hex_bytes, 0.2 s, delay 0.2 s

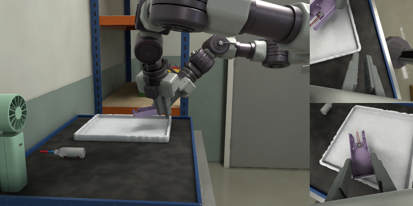R 7 234 1058, -68 68 -27, -45 -9 89, 40. L 29 217 901, 19 88 43, 84 8 -54, 14. Camera 308, 0 20 98, 100 0 0

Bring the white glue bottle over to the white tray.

81B8948706EE83895AFC5800800800800800800DD8
